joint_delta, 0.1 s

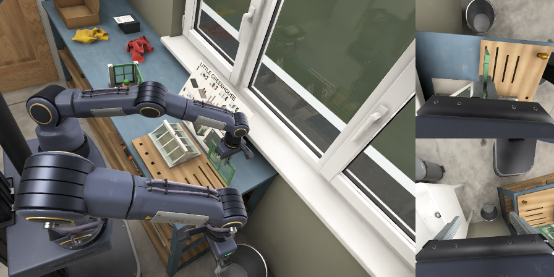R joints 2 4 -20 104 -19 66 -15, 361 -393 1106, 0 0 -100, 0 100 0, 110. L joints -33 83 -33 36 15 72 118, 625 -59 922, 0 0 -100, -99 -15 0, 5. Torso joints 589. Base. Camera 141 -576 1845, 38 53 -76, 90 -42 16

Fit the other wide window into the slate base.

R500500500501500499500500 L476419488594498495468495 B500500500
